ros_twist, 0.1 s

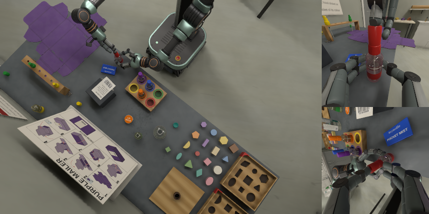R 597 -53 130, -1 64 -77, 2 -77 -64, 27, tips 0 -19 144, 12 25 146, -12 25 147. L 591 -25 56, 33 -89 -32, -94 -34 -3, 31, tips 0 22 143, 12 -27 147, -12 -26 147. Base. Camera 838 470 1303, -13 -10 -99, -62 78 0

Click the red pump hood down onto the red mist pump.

right_twist: {linear: {x: 0.003, y: 0.012, z: 0.053}, angular: {x: 0.00, y: 0.00, z: 0.00}}
right_gripper: {position: 0.009}
right_thumb: {thumb_x: 0.000, thumb_y: 0.000, thumb_z: 0.000}
right_index: {index_x: 0.000, index_y: 0.000, index_z: 0.000}
right_middle: {middle_x: 0.000, middle_y: 0.000, middle_z: 0.000}
left_twist: {linear: {x: 0.000, y: 0.000, z: 0.000}, angular: {x: 0.00, y: 0.00, z: 0.00}}
left_gripper: {position: 0.016}
left_thumb: {thumb_x: 0.000, thumb_y: 0.000, thumb_z: 0.000}
left_index: {index_x: 0.000, index_y: 0.000, index_z: 0.000}
left_middle: {middle_x: 0.000, middle_y: 0.000, middle_z: 0.000}
cmd_vel: {linear: {x: 0.000, y: 0.000}, angular: {z: 0.00}}
